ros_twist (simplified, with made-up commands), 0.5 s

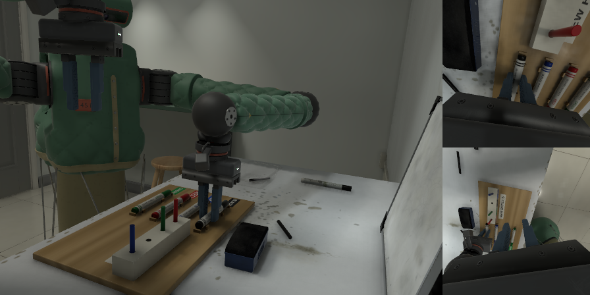R 783 -112 263, 0 0 -100, -47 -88 0, 26. L 771 124 32, 1 -1 -100, -79 -62 0, 15. Base. Camera 1359 -172 320, -86 46 -22, 46 89 5

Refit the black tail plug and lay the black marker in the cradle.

right_twist: {linear: {x: 0.000, y: 0.000, z: 0.000}, angular: {x: 0.00, y: 0.00, z: 0.00}}
right_gripper: {position: 0.026}
left_twist: {linear: {x: -0.001, y: -0.001, z: -0.007}, angular: {x: 0.00, y: 0.00, z: 0.00}}
left_gripper: {position: 0.032}
cmd_vel: {linear: {x: 0.000, y: 0.000}, angular: {z: 0.000}}
